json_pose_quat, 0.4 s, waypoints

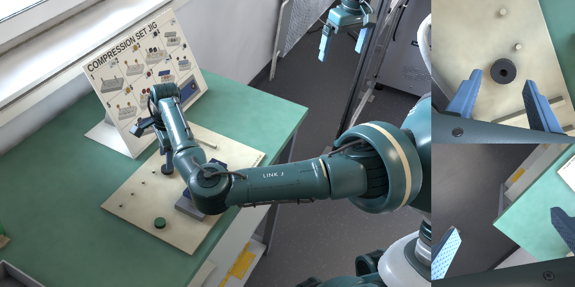R 416 17 326, 0 0 -100, 0 100 0, 110. L 469 493 65, -1 1 -100, 100 -8 -2, 50. Base. Camera -366 798 933, 65 -35 -67, -43 -90 5
{"right": {"position": [0.416, 0.017, 0.326], "rotation": [0.000, 0.000, 1.000, 0.000], "gripper": 0.110}, "left": {"position": [0.469, 0.493, 0.065], "rotation": [0.008, -0.734, -0.679, 0.003], "gripper": 0.050}, "base": [0.000, 0.000, 0.000]}

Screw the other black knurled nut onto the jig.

{"left": {"position": [0.469, 0.493, 0.029], "rotation": [0.004, -0.733, -0.681, 0.001]}}
